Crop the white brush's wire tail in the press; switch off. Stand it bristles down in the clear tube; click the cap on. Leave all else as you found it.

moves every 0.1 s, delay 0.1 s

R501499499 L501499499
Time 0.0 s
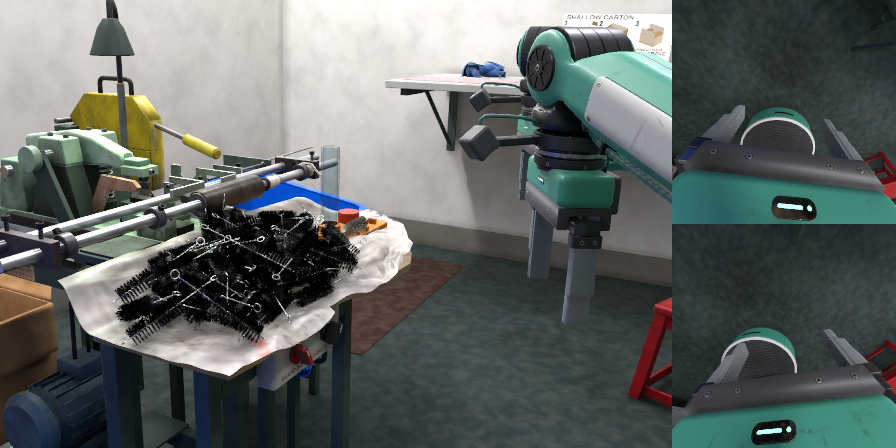C516 R573559491499600500500500600110e620544561 L555561406500600500501500600110e587532323

R505499499499507500500e504495503 L499495500505501506500e505491489
R510499498497517500500e512487509 L497489503512503514500e511489475
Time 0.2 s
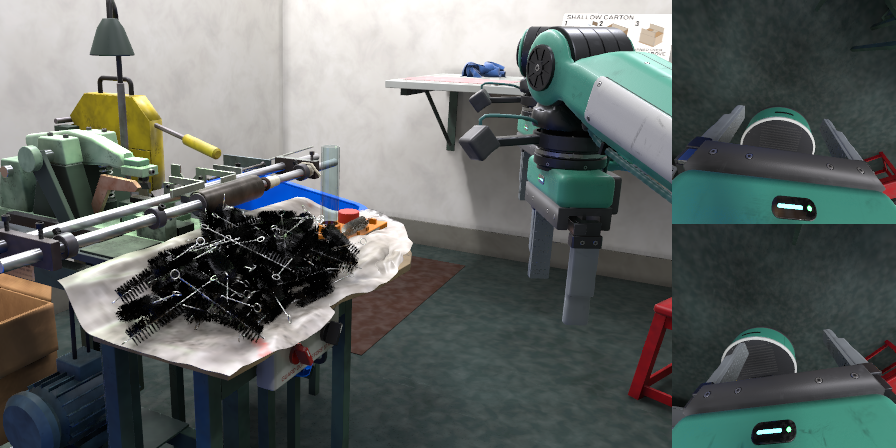C516 R573559491499600499502501600110e620544561 L555561406499600501501499600110e587532323

R514498498496523500500e517481512 L497483503517505520500
R515498498495525500500e520479513 L497481504519506521500
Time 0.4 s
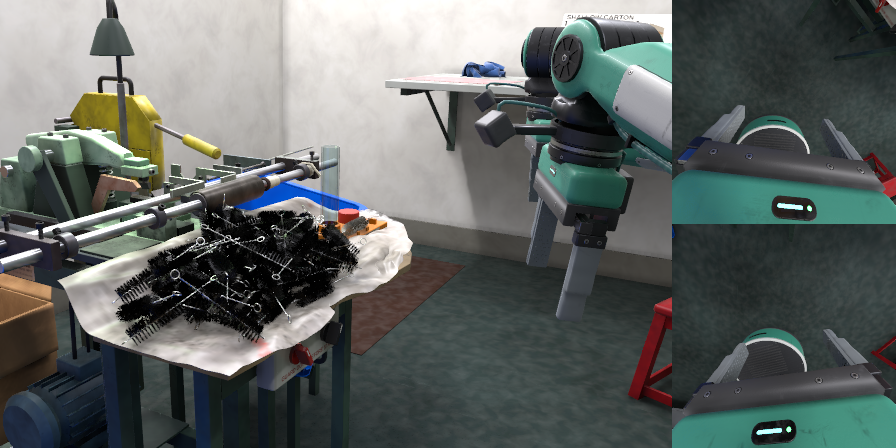C516 R576559490499600497517503598110e623541563 L554558407487598511505489599110e589529318

R514498498495525499500e518488512 L496481504519505521500
R514499499495526499500e515496509 L496481504519505521500
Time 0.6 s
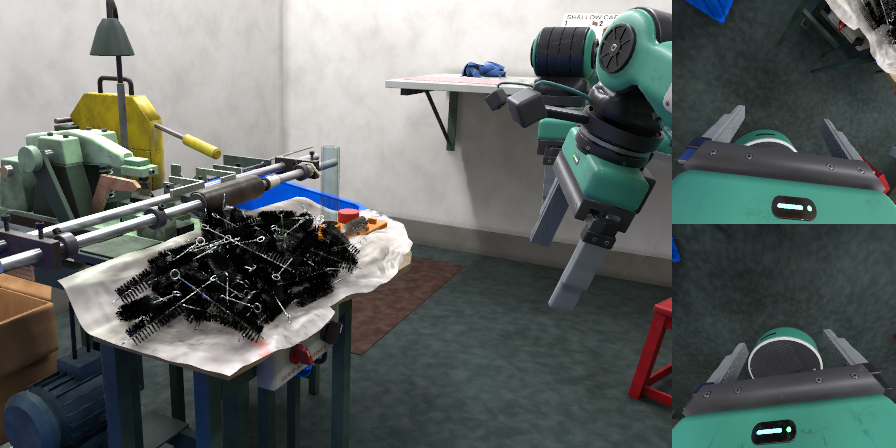C516 R579559490498600493536507593110e627537566 L553554408472593526511477597110e592531311

R513499498495526500500e515498509 L498485503514504515500
R514499498495525500500 L500493501506502507500
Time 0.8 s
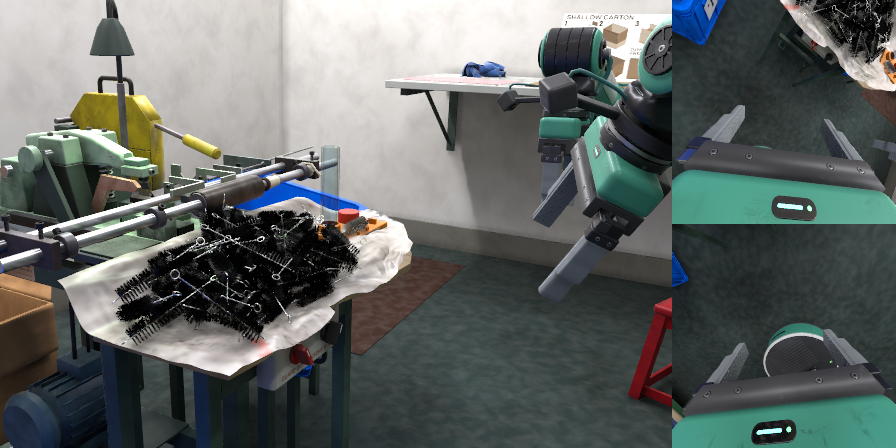C516 R582559490497599490553510584110e631536568 L552550409460583539519466592110e596534304

R514499499495525499500 L500498500
R513499499495525499500
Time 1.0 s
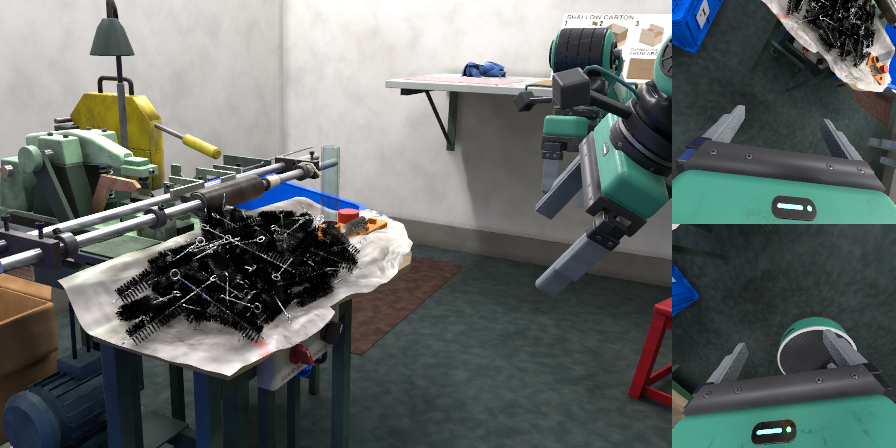C516 R585559490495599487568513572110e634535570 L552549409458581541521465591110e597536302

R510499499496518500500
R505499499498508500500
